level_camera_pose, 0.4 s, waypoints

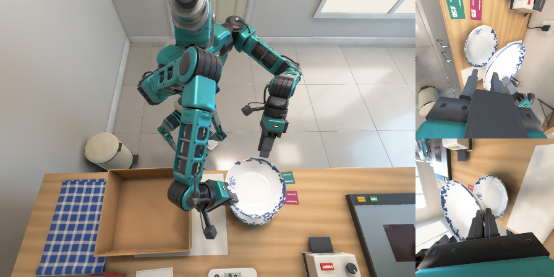R 91 619 71, 65 76 3, -70 62 -34, 8. L 200 588 222, -11 76 -64, -13 -65 -75, 32. Camera 805, 2 91 41, 100 -2 0
R523655268565576503430562466008 L550647306489576436487435425032

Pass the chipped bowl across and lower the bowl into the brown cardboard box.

R502652268561579490421559484000 L551641322489576436487435425070
